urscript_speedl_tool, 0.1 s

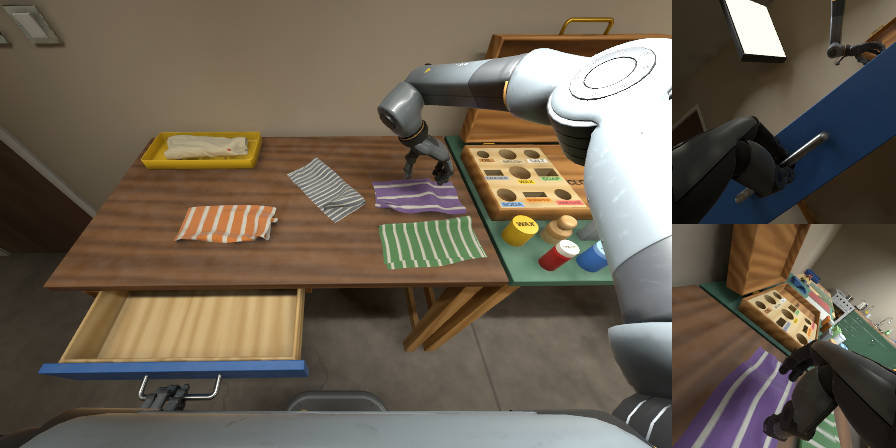R 237 469 538, 1 100 0, 100 -1 2, 61, tips 16 8 124, 27 86 125, 6 86 125, -16 86 121. L -330 654 51, 0 52 85, 0 85 -52, 0, tips 17 -39 123, 24 -52 125, 6 -49 123, -13 -51 121. Base. Head 0 52. Camera 1415, 0 79 61, 100 0 0

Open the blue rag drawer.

speedl(in_tool([0.000, 0.000, 0.000, 0.00, 0.00, 0.00]), a=5) # right
rq_move(91) # right
set_thumb([0.000, 0.000, 0.000]) # right
set_index([0.000, 0.000, 0.000]) # right
set_middle([0.000, 0.000, 0.000]) # right
set_ring([0.000, 0.000, 0.000]) # right
speedl(in_tool([0.000, 0.028, -0.044, 0.00, 0.00, 0.00]), a=5) # left
rq_move(255) # left
set_thumb([0.000, 0.000, 0.000]) # left
set_index([0.000, 0.000, 0.000]) # left
set_middle([0.000, 0.000, 0.000]) # left
set_ring([0.000, 0.000, 0.000]) # left
set_base([0.000, 0.000, 0.00])
set_head([0.00, 0.00])
